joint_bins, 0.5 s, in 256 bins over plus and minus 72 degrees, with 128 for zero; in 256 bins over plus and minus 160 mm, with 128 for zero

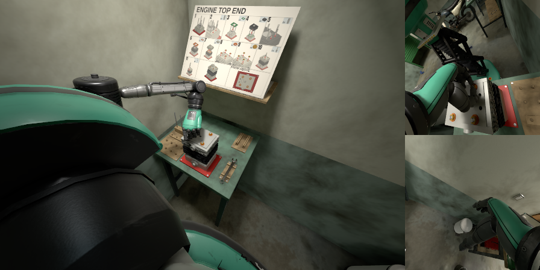R joints 18 73 28 112 78 -103 14, 378 -440 493, 0 0 -100, 100 0 0, 96, tips 15 -12 123, 21 106 124, 4 106 125, -13 107 122, -28 104 102. L joints 61 72 -73 88 108 -104 -134, 338 394 187, 0 -1 -100, 86 50 0, 2, tips 18 -34 106, 18 -58 108, 6 -45 63, -10 -42 56, -22 -41 51. Torso joints 405. Base. Head 43 45. Camera 64 55 640, 51 48 -71, 68 -73 -1

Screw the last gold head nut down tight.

128 128 128 128 128 128 128 255 128 128 128 128 128 128 128 128 128 128 128 128 128 128 128 128 128 128 128 128 128 128 18 128 134 130 127 119 131 128 128 128 128 127 127 128 128 128 128 128 128 128 128 128
